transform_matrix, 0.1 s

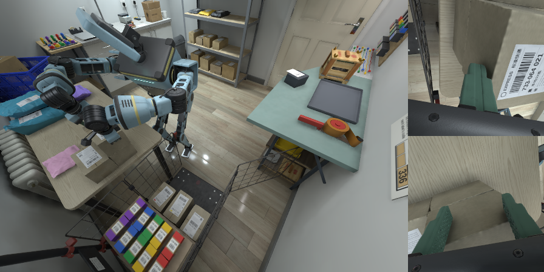R 532 -90 937, -28 3 -96, -90 33 27, 65. L 594 102 945, -17 -32 -93, -36 -86 36, 0. Base. Camera 843 672 1490, -59 -24 -77, -36 93 -2
right matrix: -0.331 -0.903 -0.275 0.532 -0.942 0.335 0.034 -0.090 0.062 0.271 -0.961 0.937; gripper: 0.065
left matrix: 0.916 -0.365 -0.170 0.594 -0.401 -0.860 -0.316 0.102 -0.031 0.357 -0.933 0.945; gripper: 0.000
base: 0.000 0.000 0.000

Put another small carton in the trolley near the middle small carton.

right matrix: -0.324 -0.905 -0.275 0.534 -0.944 0.327 0.037 -0.082 0.057 0.271 -0.961 0.937
left matrix: 0.912 -0.372 -0.173 0.591 -0.409 -0.854 -0.322 0.093 -0.028 0.365 -0.931 0.945
